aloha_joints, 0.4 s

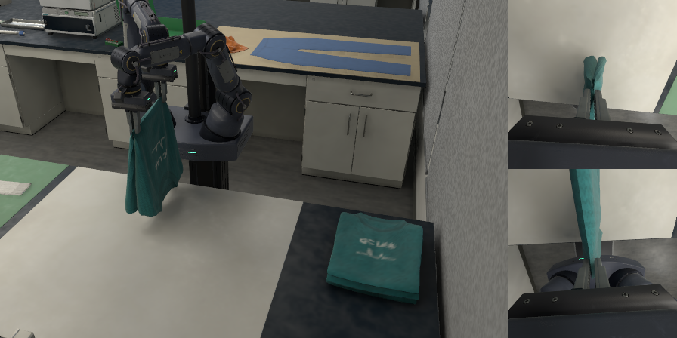R joints -96 23 -57 98 4 82 36, 290 9 390, 0 0 -100, 4 -100 0, 8. L joints -31 42 -2 56 -16 92 33, 523 20 389, 0 0 -100, 4 -100 0, 6. Torso joints 573. Base. Camera 1796 743 1128, -82 -22 -53, -26 97 0
[-0.547, 0.725, -0.034, 0.977, -0.280, 1.612, 0.568, 0.06, -1.681, 0.407, -0.989, 1.714, 0.064, 1.425, 0.633, 0.07, 0.573, 0.000, 0.000, 0.000]

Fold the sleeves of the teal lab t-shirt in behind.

[-0.547, 0.668, -0.061, 1.028, -0.275, 1.606, 0.651, 0.04, -1.701, 0.351, -0.975, 1.723, 0.017, 1.442, 0.564, 0.04, 0.573, 0.000, 0.000, 0.000]
